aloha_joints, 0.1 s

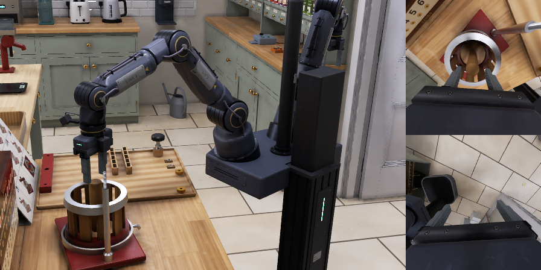R joints 51 -5 -13 90 -10 76 -63, 182 -566 1167, 0 0 -100, 0 -100 0, 110. L joints 83 23 -15 64 8 73 -77, 44 730 1075, 0 0 -100, 33 -94 0, 55. Torso joints 589. Base. Camera -1118 1427 1704, 68 -64 -36, -68 -73 3
[1.444, 0.401, -0.260, 1.123, 0.141, 1.277, -1.347, 0.50, 0.885, -0.079, -0.224, 1.576, -0.176, 1.331, -1.095, 1.00, 0.589, 0.000, 0.000, 0.000]

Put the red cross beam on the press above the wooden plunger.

[1.388, 0.336, -0.254, 1.087, 0.101, 1.375, -1.323, 0.50, 0.885, -0.079, -0.224, 1.575, -0.176, 1.332, -1.096, 1.00, 0.589, 0.000, 0.000, 0.000]
